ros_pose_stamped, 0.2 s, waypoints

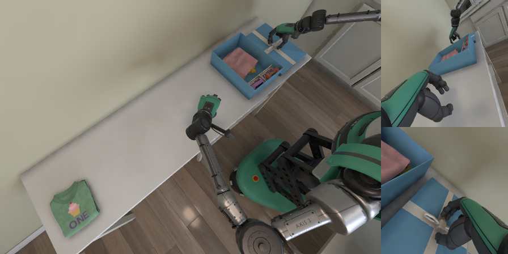R 606 -272 39, 1 0 -100, 100 1 1, 38, tips 15 20 125, 24 73 125, 6 73 125, -10 40 66, -21 39 59. L 515 271 93, 14 -28 -95, -46 83 -31, 30, tips 15 -24 124, 24 -69 126, 6 -69 125, -10 -40 66, -21 -39 60. Base. Camera 331 553 759, 26 -22 -94, -64 -77 1
right_pose: {position: {x: 0.6062, y: -0.2722, z: 0.0391}, orientation: {x: 0.705, y: 0.710, z: 0.002, w: 0.004}}
right_gripper: {position: 0.0379}
right_thumb: {thumb_x: 0.0152, thumb_y: 0.0203, thumb_z: 0.1245}
right_index: {index_x: 0.0236, index_y: 0.0731, index_z: 0.1251}
right_middle: {middle_x: 0.0062, middle_y: 0.0732, middle_z: 0.1250}
right_ring: {ring_x: -0.0099, ring_y: 0.0400, ring_z: 0.0662}
right_little: {little_x: -0.0213, little_y: 0.0392, little_z: 0.0595}
left_pose: {position: {x: 0.5151, y: 0.2707, z: 0.0931}, orientation: {x: -0.245, y: 0.957, z: -0.153, w: 0.035}}
left_gripper: {position: 0.0299}
left_thumb: {thumb_x: 0.0153, thumb_y: -0.0243, thumb_z: 0.1240}
left_index: {index_x: 0.0236, index_y: -0.0688, index_z: 0.1255}
left_middle: {middle_x: 0.0063, middle_y: -0.0694, middle_z: 0.1251}
left_ring: {ring_x: -0.0095, ring_y: -0.0405, ring_z: 0.0663}
left_little: {little_x: -0.0209, little_y: -0.0392, little_z: 0.0596}
base: {forward: 0.0000, left: 0.0000, turn_left: 0.000}

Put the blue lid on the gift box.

right_pose: {position: {x: 0.6068, y: -0.2714, z: 0.0383}, orientation: {x: 0.705, y: 0.710, z: -0.002, w: 0.003}}
right_gripper: {position: 0.0317}
right_thumb: {thumb_x: 0.0153, thumb_y: 0.0255, thumb_z: 0.1241}
right_index: {index_x: 0.0236, index_y: 0.0712, index_z: 0.1251}
right_middle: {middle_x: 0.0066, middle_y: 0.0707, middle_z: 0.1250}
right_ring: {ring_x: -0.0099, ring_y: 0.0406, ring_z: 0.0654}
right_little: {little_x: -0.0206, little_y: 0.0393, little_z: 0.0595}
left_pose: {position: {x: 0.5153, y: 0.2703, z: 0.0935}, orientation: {x: -0.245, y: 0.957, z: -0.153, w: 0.035}}
left_gripper: {position: 0.0300}
left_thumb: {thumb_x: 0.0154, thumb_y: -0.0242, thumb_z: 0.1240}
left_index: {index_x: 0.0236, index_y: -0.0689, index_z: 0.1255}
left_middle: {middle_x: 0.0062, middle_y: -0.0695, middle_z: 0.1251}
left_ring: {ring_x: -0.0096, ring_y: -0.0398, ring_z: 0.0655}
left_little: {little_x: -0.0217, little_y: -0.0392, little_z: 0.0594}
base: {forward: 0.0000, left: -0.0003, turn_left: 0.000}
